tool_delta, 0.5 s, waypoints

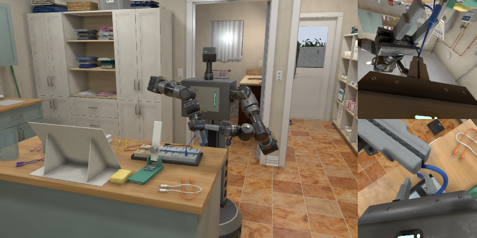R 129 512 1485, 27 82 -51, -67 -22 -71, 36. L 151 424 1476, -99 -14 5, -5 0 -100, 2. Base. Camera 631, 0 25 97, 100 0 0

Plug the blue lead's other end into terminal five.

R501500499500500500500 L500500500500500500501 B500500500
